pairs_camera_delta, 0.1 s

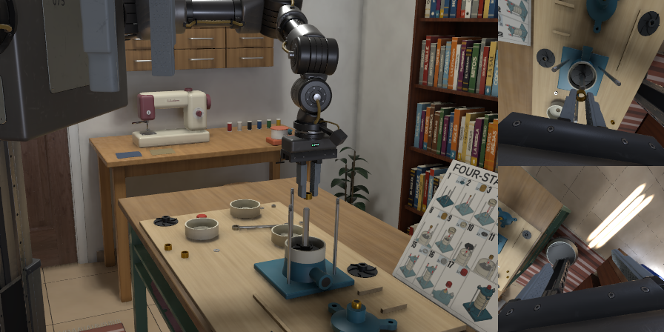R -95 -83 471, 0 97 26, -22 25 -94, 110. L 127 54 1196, 0 97 26, -92 10 -38, 18. Base. Camera 579, 0 -97 -26

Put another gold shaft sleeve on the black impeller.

R: position x=+1 y=+0 z=+1 | L: position x=-2 y=+10 z=+0 rotation rx=+0.0 ry=-0.6 rz=+0.1 grip=-2 | base forward=+0 left=+0 turn_left=+0.0
